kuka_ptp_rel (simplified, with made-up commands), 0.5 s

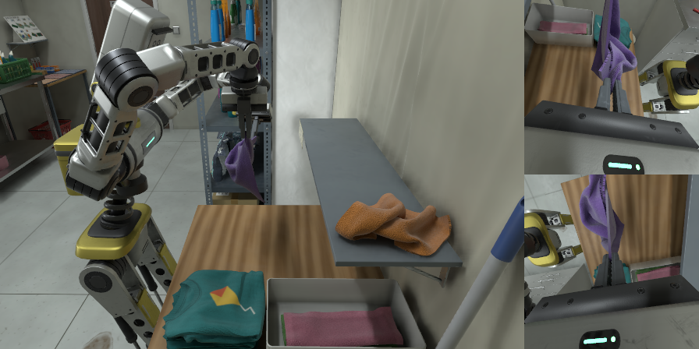R joints 149 20 -122 88 -30 82 -41, 393 -55 1245, -1 18 -98, 100 3 -1, 3. L joints 123 58 -113 106 -29 65 -66, 394 119 1164, -12 -75 -65, -98 18 -3, 7. Torso joints 444. Base. Camera 462 -931 1559, -3 89 -45, 100 3 -1

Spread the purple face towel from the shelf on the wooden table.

R: PTP_REL {A1 -0.01, A2 -5.05, A3 2.81, A4 -5.98, A5 -3.41, A6 8.98, A7 3.09}
R: GRIP(5.6)
L: PTP_REL {A1 -3.27, A2 1.90, A3 -0.67, A4 5.18, A5 0.97, A6 -10.69, A7 1.93}
L: GRIP(7.2)
SET_torso({t1 -1.3})
